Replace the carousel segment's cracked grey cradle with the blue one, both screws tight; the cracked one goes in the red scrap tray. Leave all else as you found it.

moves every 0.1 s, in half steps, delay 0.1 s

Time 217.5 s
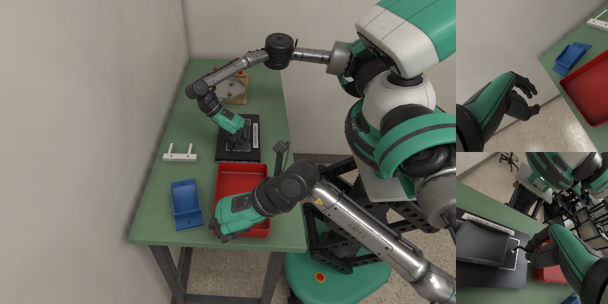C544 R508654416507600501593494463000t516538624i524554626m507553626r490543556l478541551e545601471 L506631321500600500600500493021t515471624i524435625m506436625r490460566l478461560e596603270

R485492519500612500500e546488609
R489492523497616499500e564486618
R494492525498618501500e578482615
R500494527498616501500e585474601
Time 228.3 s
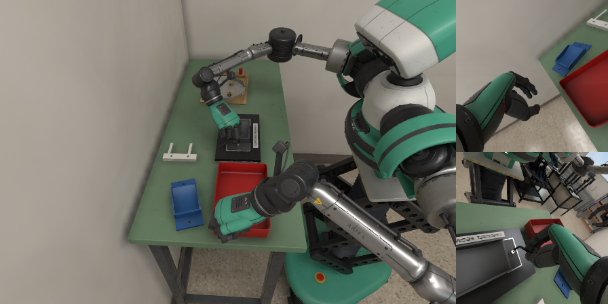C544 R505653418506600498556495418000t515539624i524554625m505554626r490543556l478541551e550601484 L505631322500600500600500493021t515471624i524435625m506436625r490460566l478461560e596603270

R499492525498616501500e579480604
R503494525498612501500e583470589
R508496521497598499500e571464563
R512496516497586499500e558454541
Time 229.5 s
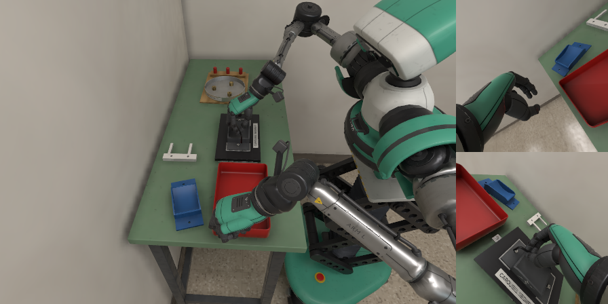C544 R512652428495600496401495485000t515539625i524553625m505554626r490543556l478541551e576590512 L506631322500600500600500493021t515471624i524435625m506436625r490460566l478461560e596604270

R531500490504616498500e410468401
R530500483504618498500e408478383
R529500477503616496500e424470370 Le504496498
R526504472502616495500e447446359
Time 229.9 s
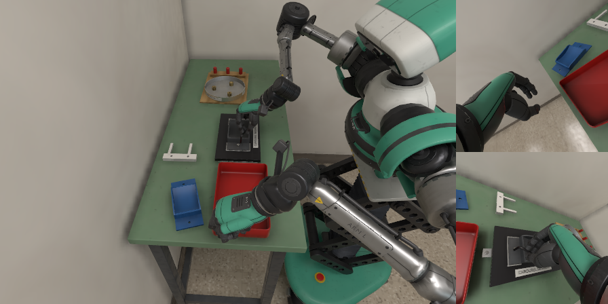C544 R518651426494600500423495564000t515539625i524553625m505554626r490543556l478541551e559584494 L506631322500600500600500493021t515471624i524435625m506436625r490460566l478461560e596603270

R520498473503602496500e475432370
R514498478504576498500e491450404
R509498487501544497500e496480446
R505498496501518497500
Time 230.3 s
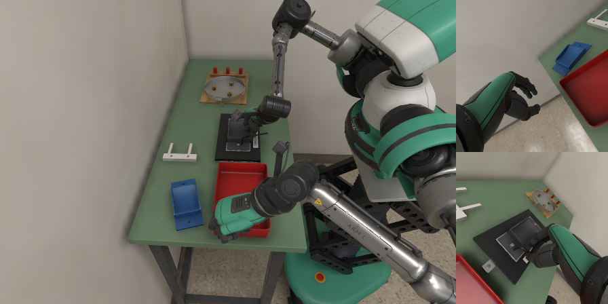C544 R521652421495600505478494597000t515539625i524553625m505554626r490543556l478541551e552573469 L506631321500600500600500493021t515471624i524435625m506436625r490460566l478461560e596603270

hold
hold
hold
hold
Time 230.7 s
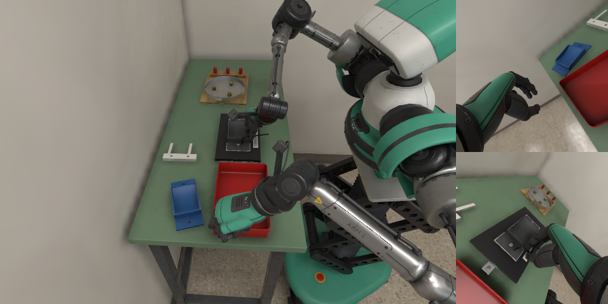C544 R521651421496600506482494598000t515539625i524553625m505554626r490543556l478541551e552573467 L506631322500600500600500493021t515471624i524435625m506436625r490460566l478461560e596604270

hold
hold
R487510511500502496500e501496497
R476518520498502492500e504492498
R479514517e503494501
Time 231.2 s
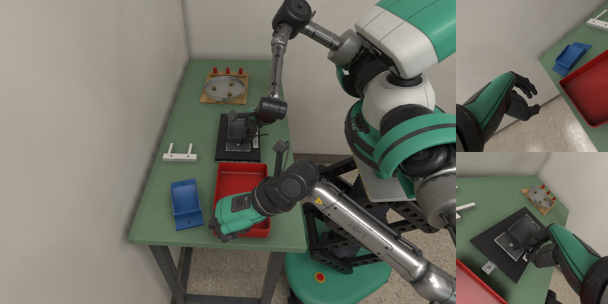C544 R520653422499600506483494598000t515539625i524553625m505554626r490543556l478541551e552572466 L506631322500600500600500493021t515471624i524435625m506436625r490460566l478461560e596603270

R489508510498500496500e501500502
R495502504
hold
hold
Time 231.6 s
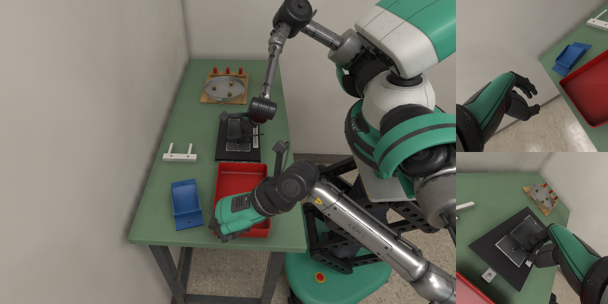C544 R518655424501600505483496598000t515539625i524553625m505554626r490543556l478541551e552572467 L506632322500600500600500493021t515471624i524435625m506436625r490460566l478461560e596604270

hold
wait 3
R501502502
R502502504
R502502504
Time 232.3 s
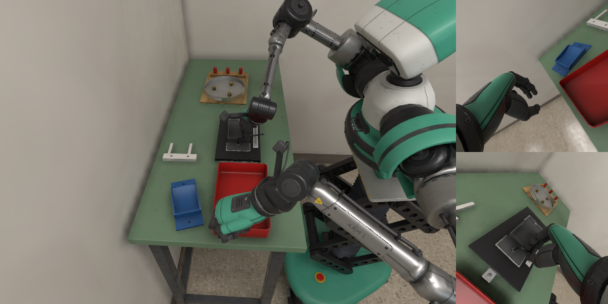C544 R518655424501600505482496598000t515539625i524553625m505554626r490543556l478541551e552572467 L506631322500600500600500493021t515471624i524435625m506436625r490460566l478461560e596604270

R501502502
R502502499500506500500
R503500496502510499500
R501500497502500499500
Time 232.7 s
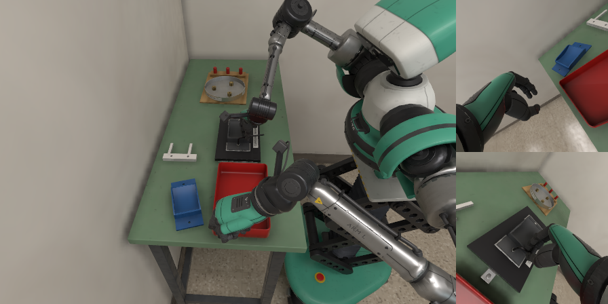C544 R518655425501600505484496599000t515539625i524553625m505554626r490543556l478541551e552572467 L506631322500600500600500493021t515471624i524435625m506436625r490460566l478461560e596604270

R499502503500492500500
R500500500500504500500
R502500495500516500500
R502502499500502500500
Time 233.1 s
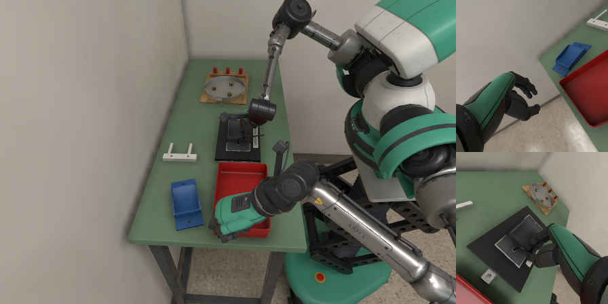C544 R518656424501600505485495599000t515538625i524553625m505554626r490543556l478541551e552573466 L506631322500600500600500493021t515471624i524435625m506436625r490460566l478461560e596604270

R498502505500482500500
R499500503500494500500
R501500497500514500500
R501502497500508500500t502516494i498493497m500492496
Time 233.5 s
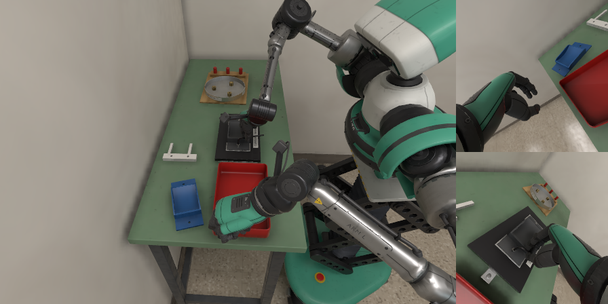C544 R518656425501600505484495599000t515538625i524553625m505554626r490543556l478541551e552573467 L506631322500600500600500493021t515471624i524435625m506436625r490460566l478461560e596604270

R499500503500488500500
R498500505500476500500
R497500508500476500500
R498500505500484500500
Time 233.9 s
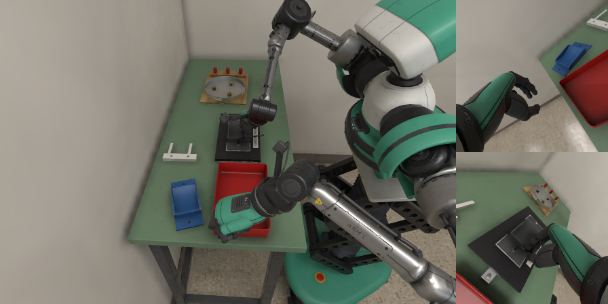C544 R518656425501600505479495598000t514539624i523554625m506554626r490543556l478541551e552573467 L506631322500600500600500493021t515471624i524435625m506436625r490460566l478461560e596604270

hold
hold
hold
hold
